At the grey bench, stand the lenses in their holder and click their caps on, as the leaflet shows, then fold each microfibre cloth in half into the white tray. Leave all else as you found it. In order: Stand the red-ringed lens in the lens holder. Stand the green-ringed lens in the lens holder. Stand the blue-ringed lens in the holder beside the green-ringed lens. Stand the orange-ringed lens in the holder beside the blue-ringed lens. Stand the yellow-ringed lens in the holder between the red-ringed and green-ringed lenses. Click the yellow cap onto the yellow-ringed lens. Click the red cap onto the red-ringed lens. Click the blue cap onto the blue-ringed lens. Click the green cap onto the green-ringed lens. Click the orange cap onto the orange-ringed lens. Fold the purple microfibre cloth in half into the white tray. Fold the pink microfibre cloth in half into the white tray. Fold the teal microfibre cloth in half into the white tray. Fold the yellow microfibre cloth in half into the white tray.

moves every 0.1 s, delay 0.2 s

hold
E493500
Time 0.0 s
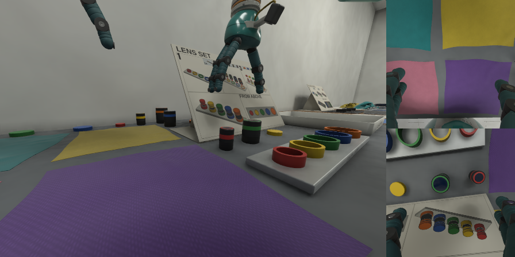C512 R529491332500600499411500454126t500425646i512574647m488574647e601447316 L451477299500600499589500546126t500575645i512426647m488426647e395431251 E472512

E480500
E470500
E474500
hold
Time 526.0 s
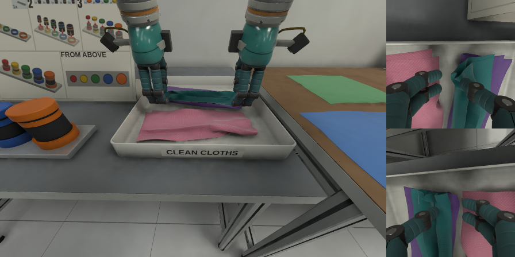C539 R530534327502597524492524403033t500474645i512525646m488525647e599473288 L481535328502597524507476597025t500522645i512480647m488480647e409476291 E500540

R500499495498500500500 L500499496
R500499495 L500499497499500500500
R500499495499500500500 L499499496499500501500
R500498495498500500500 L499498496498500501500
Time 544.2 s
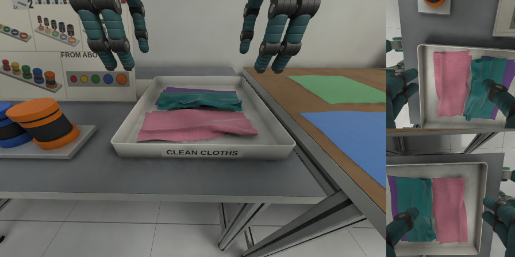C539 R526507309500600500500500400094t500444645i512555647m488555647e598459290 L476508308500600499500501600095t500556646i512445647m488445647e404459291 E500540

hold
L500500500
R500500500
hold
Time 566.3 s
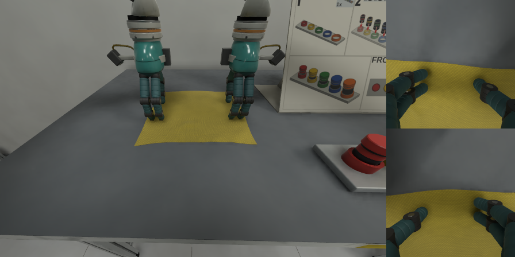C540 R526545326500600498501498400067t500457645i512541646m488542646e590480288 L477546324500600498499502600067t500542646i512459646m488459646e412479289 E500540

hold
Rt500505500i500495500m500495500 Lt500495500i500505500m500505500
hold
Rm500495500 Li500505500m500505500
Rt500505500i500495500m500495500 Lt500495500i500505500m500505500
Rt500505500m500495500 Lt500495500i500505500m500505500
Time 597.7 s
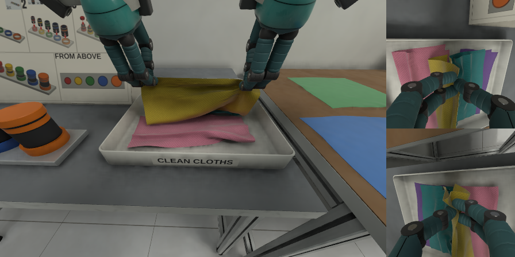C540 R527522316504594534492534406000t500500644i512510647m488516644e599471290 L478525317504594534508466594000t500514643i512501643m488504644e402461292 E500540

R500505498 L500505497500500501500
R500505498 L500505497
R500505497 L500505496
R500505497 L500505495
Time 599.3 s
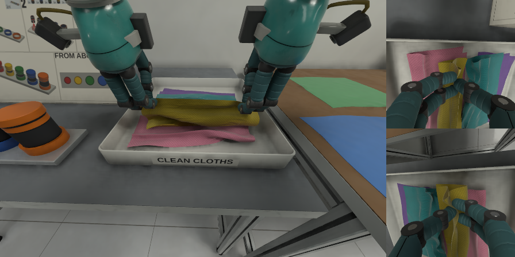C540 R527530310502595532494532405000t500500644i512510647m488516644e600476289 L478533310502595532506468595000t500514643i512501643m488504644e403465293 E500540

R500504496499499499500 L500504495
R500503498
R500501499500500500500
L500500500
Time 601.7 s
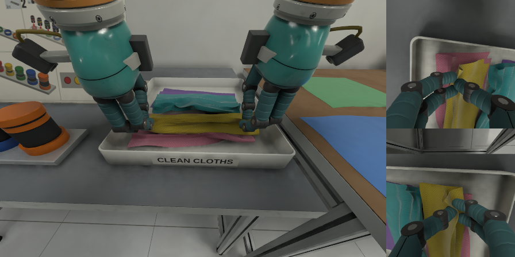C540 R526536305499597525504525403000t500500644i512510647m488516644e602479287 L478538300498597525496475597000t500514643i512501643m488504644e405470294 E500540

hold
L500498501
L500497503500501501500
L500496504500502501500
L501496503500503501500
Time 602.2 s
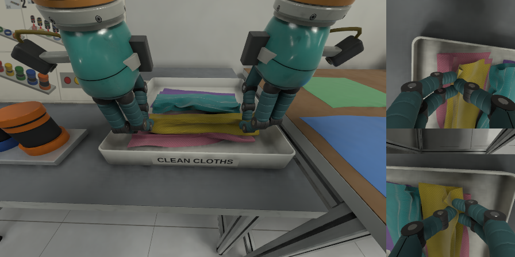C540 R526536305499597524504524403000t500500644i512510647m488516644e602479287 L478537299498597525496475597000t500514643i512501643m488504644e405470294 E500540

L500496503501502501500
L500496503501502502500
L500496504
L500497504500502501500
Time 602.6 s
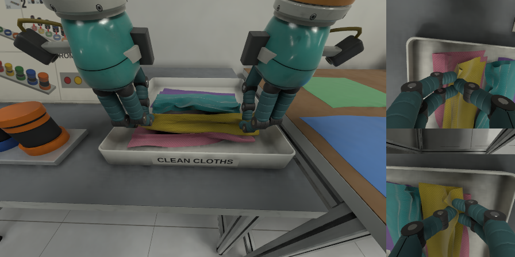C540 R526536305499597524504524403000t500500644i512510647m488516644e602479287 L478536301497597526500474597000t500514643i512501643m488504644e405469294 E500540

L500497503501502501500
L500497503501502501500
L501497503501502501500
L501497503501502501500e502493502
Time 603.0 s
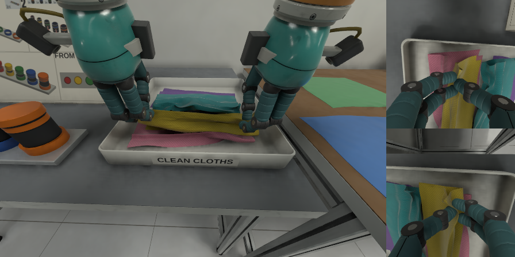C540 R526536305499597524504524403000t500500644i512510647m488516644e602479287 L478534303496596527504474596000t500514643i512501643m488504644e406467295 E500540

L501497503501502501500
L500497504501502501500
L500496504501502501500
L500497503501502501500
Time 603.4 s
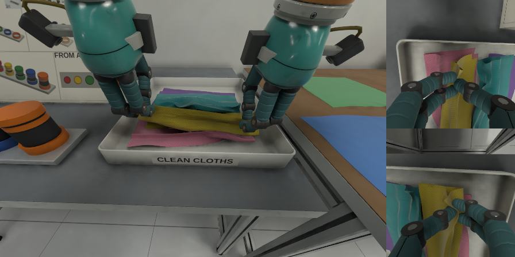C540 R526536305499597524504524403000t500500644i512510647m488516644e602479287 L478533304495596528507472596000t500514643i512501643m488504644e407465295 E500540

L500497503501502501500
R500500500 L501497503500502502500
L501497503500502501500
L501498503501502501500
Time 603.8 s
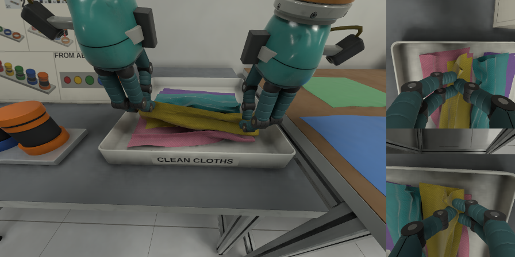C540 R526536305499597524504524403000t500500644i512510647m488516644e602479287 L478531306495595529510471595000t500514643i512501643m488504644e407464296 E500540

L500498503501502501500
L500498503501502501500
L501498503501502500500
L501498502501502500500
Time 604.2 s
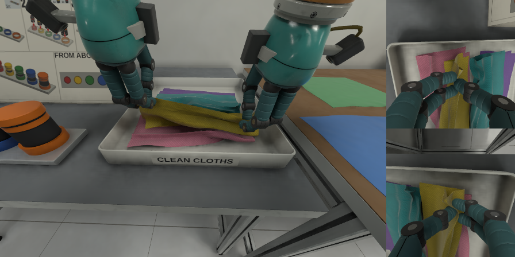C540 R526536305499597524504524403000t500500644i512510647m488516644e602479287 L478530307494595531514470594000t500514643i512501643m488504644e408462296 E500540

L500498503
L500498503500502501500
L501498503500502501500
L501498502501502501500
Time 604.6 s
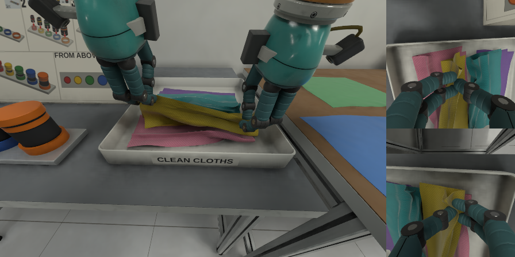C540 R526536305499597524504524403000t500500644i512510647m488516644e602479287 L479529308494595532517470594000t500514643i512501643m488504644e408462296 E500540

L501499502
L501499503501502500500
L501498503501502500500
L500498503501502501500
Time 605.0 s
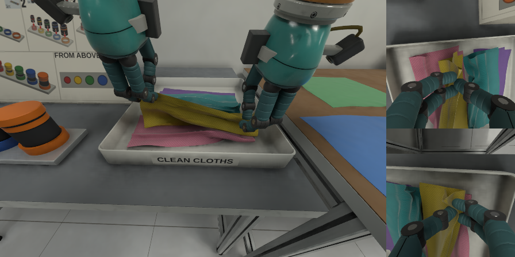C540 R526536305499597524504524403000t500500644i512510647m488516644e602479287 L479529310494594533520469593000t500514643i512501643m488504644e409461296 E500540

L500498503500502501500
L501498503500502501500
L501498503501502500500
L500499502
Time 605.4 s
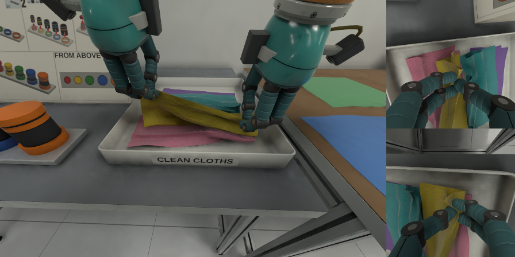C540 R526536305499597524504524403000t500500644i512510647m488516644e602479287 L479528311494594534523468592000t500514643i512501643m488504644e409461296 E500540

L500499501
hold
hold
L500500501500500501500
hold
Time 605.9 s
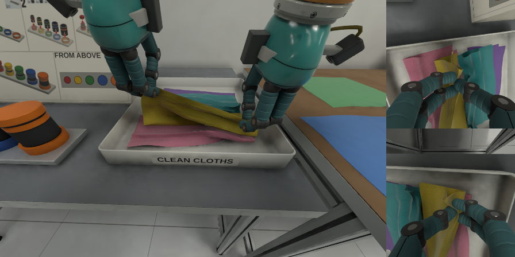C540 R526536305499597524504524403000t500500644i512510647m488516644e602479287 L480527311495594534524468592000t500514643i512501643m488504644e409460296 E500540

hold
hold
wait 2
L499501498
L499501497500499499500
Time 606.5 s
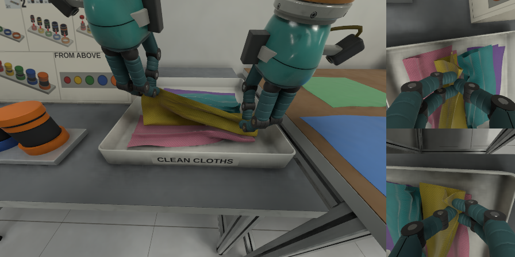C540 R526536305499597524504524403000t500500644i512510647m488516644e602479287 L480527312494594534524468592000t500514643i512501643m488504644e409460296 E500540

L499501497499498499500
L500500497499498500500
L500501497499498500500
L500501497499498500500
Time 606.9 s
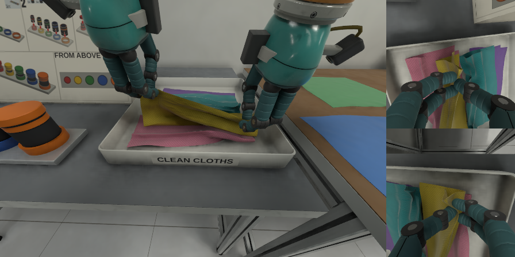C540 R526536305499597524504524403000t500500644i512510647m488516644e602479287 L479528311494594534522468592000t500514643i512501643m488504644e409461296 E500540

L499501497499498500500
L500501497
L499502497500498499500
L499502497500498499500
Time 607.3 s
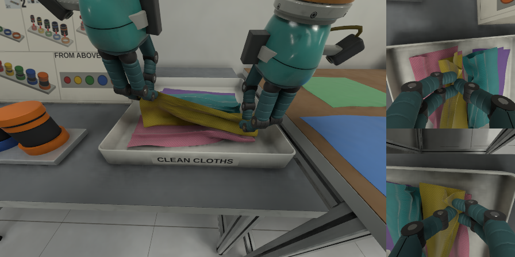C540 R526536305499597524504524403000t500500644i512510647m488516644e602479287 L479528309493594532520470593000t500514643i512501643m488504644e409461296 E500540

L499502497499498499500
L499503497499498499500
L499503497499498499500
L500503497499498499500
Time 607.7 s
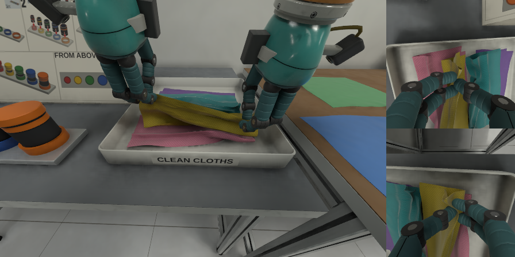C540 R526536305499597524504524403000t500500644i512510647m488516644e602479287 L479529308494595531516470594000t500514643i512501643m488504644e409462296 E500540

L500502498500498499500
L499502498500498499500
L499503497499498499500
L500503497499498499500
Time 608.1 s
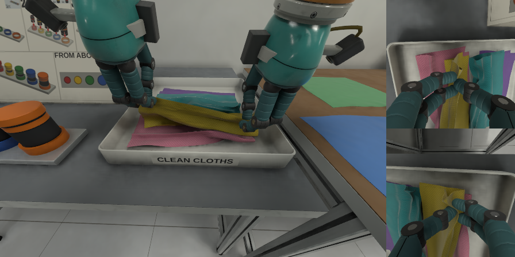C540 R526536305499597524504524403000t500500644i512510647m488516644e602479287 L478530307494595530513470595000t500514643i512501643m488504644e408463296 E500540

L500503497
L499503497499499499500
L499503498498498499500
L500503498499498499500
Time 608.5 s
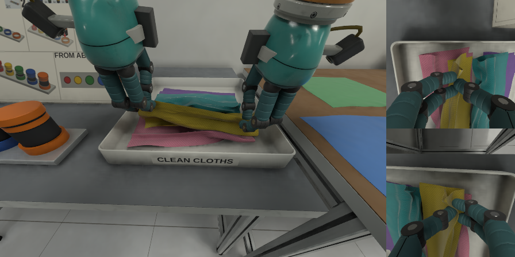C540 R526536305499597524504524403000t500500644i512510647m488516644e602479287 L478531305495595529510471595000t500513643i512501643m488504644e408464296 E500540

L500503497499499499500
L499504497499499499500
L499503498499498499500
L500503498499498499500
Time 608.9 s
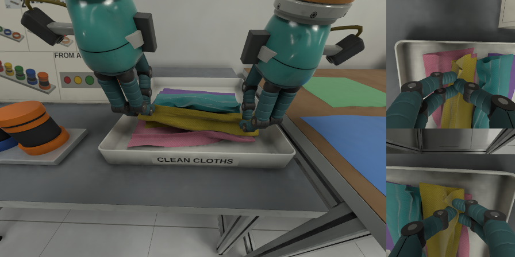C540 R526536305499597524504524403000t500500644i512510647m488516644e602479287 L478533304495596527508473596000t500513643i512501643m488504644e407465295 E500540

hold
hold
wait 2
L499502499500500499500
R500501500 L499504498499499498500
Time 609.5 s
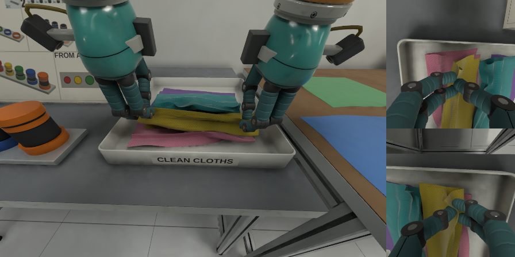C540 R526536305499597524504524403000t500500644i512510647m488516644e602479287 L478534304496596526505474596000t500513643i512501643m488504644e406466295 E500540

R500502499 L499504498
L500504499500499499500
R500501500 L500504498500499499500
R500501500 L500504498499498498500
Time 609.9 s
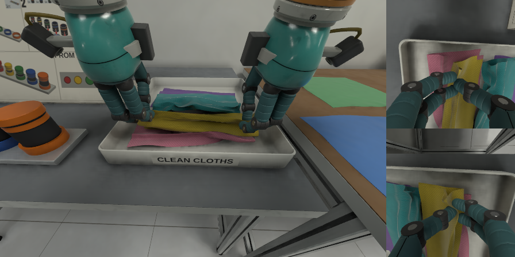C540 R526536305499597524504524403000t500500644i512510647m488516644e602479287 L478535303498597525504475597000t500513643i512501643m488504644e405467294 E500540

R500501499 L500504498
R500501499 L500504499499499499500
R500502500 L500505499
L499505499499500499500
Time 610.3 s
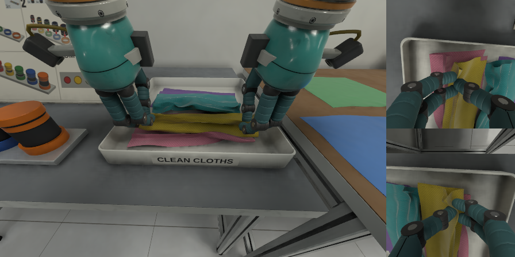C540 R526537304499597524504524403000t500500644i512510647m488516644e602479287 L478537302499597524501476597000t500513643i512501643m488504644e404469294 E500540

R500501499 L500504498498500499500e499499499
R500501499 L500504498
L500504498499499500500
R500502500 L500505498498499499500
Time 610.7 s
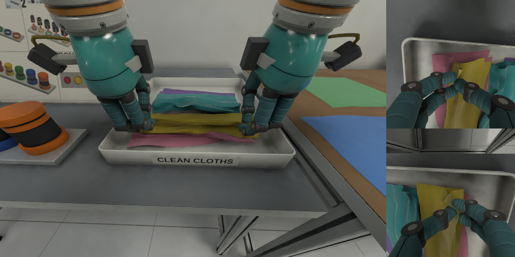C540 R526537304499597524504524403000t500500644i512510647m488516644e602480287 L478539301500597522501478597000t500513643i512501643m488504644e404470293 E500540

hold
L499501500500500500500
hold
L500500500
